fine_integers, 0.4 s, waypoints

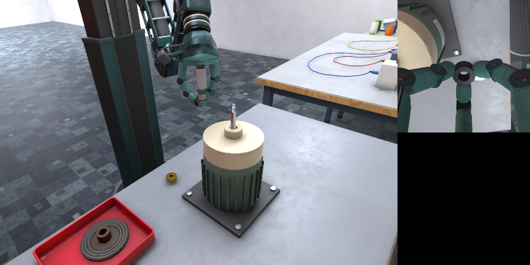R 437 -202 967, 0 0 -100, -64 76 0, 20, tips 0 -20 152, 17 10 152, -13 7 152. Base. Camera 774 -670 1224, -51 68 -53, 82 57 -5
43747,-20165,96750,-10768,29510,-49,1975,0,-1983,15206,1739,1004,15237,-1265,730,15219,0,0,0

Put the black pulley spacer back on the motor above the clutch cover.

51063,-22316,101880,-11265,29364,-22,492,0,-974,14748,305,242,14478,10,2,14483,-12,0,1
